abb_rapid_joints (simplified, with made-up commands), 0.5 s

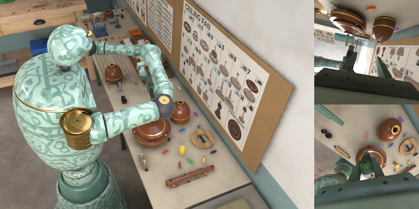R joints 95 2 -78 88 132 -129 -106, 440 50 229, 1 -2 -100, 84 -55 2, 31. L joints 51 57 -51 94 154 -67 -61, 499 178 184, 10 -95 -30, 99 10 0, 55. Torso joints 312. Base. Camera 104 -901 1103, 25 67 -70, 93 -36 -1
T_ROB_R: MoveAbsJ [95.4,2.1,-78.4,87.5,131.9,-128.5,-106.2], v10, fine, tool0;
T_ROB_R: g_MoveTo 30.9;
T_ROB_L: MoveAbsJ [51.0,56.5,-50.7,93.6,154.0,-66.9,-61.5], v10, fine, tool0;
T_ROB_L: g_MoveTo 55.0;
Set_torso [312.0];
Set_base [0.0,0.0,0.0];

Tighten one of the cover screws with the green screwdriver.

T_ROB_R: MoveAbsJ [105.4,2.6,-91.1,86.7,133.0,-111.5,-54.8], v150, fine, tool0;
T_ROB_R: g_MoveTo 21.5;
T_ROB_L: MoveAbsJ [51.1,56.4,-50.8,93.5,154.0,-67.0,-61.3], v10, fine, tool0;
Set_base [0.0,0.2,0.0];
